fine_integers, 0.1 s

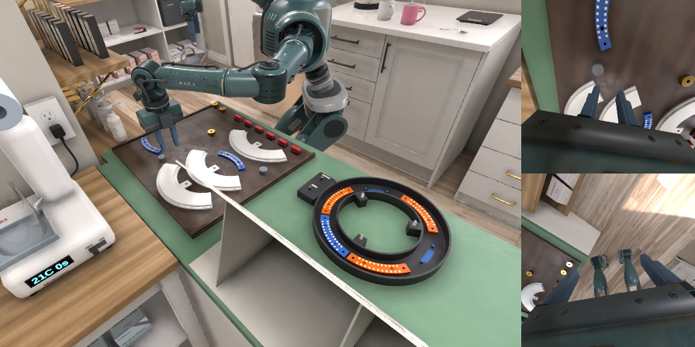R 415 -28 233, 0 0 -100, 0 -100 0, 110. L 458 478 71, -1 0 -100, -82 -57 0, 30. Base. Camera 192 1206 559, 1 -76 -65, -100 4 -5
41535,-2825,23336,-31412,6,-15,11000,45811,47847,7096,27790,-14604,-99,2971,0,0,0

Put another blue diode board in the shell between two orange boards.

41551,-2833,23325,-31405,8,-1,11000,50713,44083,6980,28128,-14010,-11,2971,-18,9,0
